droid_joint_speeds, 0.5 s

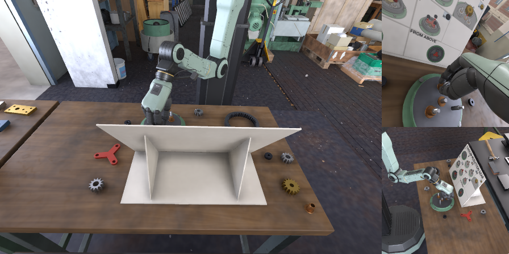R joints 34 3 120 7 -86 -10, 505 -232 50, 0 0 -100, 93 -37 0, 5, tips 19 42 149, 31 66 151, 8 68 150, -14 52 67. Torso joints 670. Base. Camera 1006 -88 511, -74 -5 -68, -10 99 4

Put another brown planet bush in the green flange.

[0.00, 0.00, 0.00, 0.00, 0.00, 0.00, 0.94, -0.004, -0.028, 0.008, 0.004, 0.017, 0.005, 0.002, 0.011, 0.004, 0.000, 0.000, 0.000, 0.000, 0.000, 0.000, 0.000]
